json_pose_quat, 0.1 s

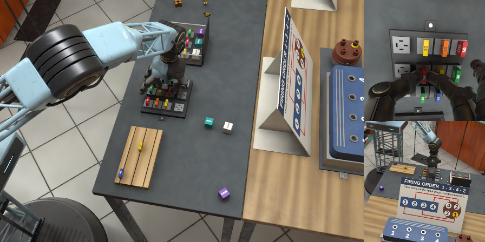R 501 615 62, -8 0 -100, -100 -5 8, 2, tips 0 -14 174, 30 96 176, 0 11 177, -30 94 176. Camera 795 -154 1177, -17 49 -85, 97 24 -5
{"arm": {"position": [0.501, 0.615, 0.062], "rotation": [0.027, 0.722, -0.690, -0.028], "gripper": 0.002, "thumb": [0.000, -0.014, 0.174], "index": [0.030, 0.096, 0.176], "middle": [0.000, 0.011, 0.177], "ring": [-0.030, 0.094, 0.176]}}

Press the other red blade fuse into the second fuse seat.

{"arm": {"position": [0.501, 0.614, 0.051], "rotation": [0.028, 0.722, -0.690, -0.028], "gripper": 0.000, "thumb": [0.000, 0.006, 0.165], "middle": [0.000, -0.021, 0.159], "ring": [-0.030, 0.095, 0.176]}}
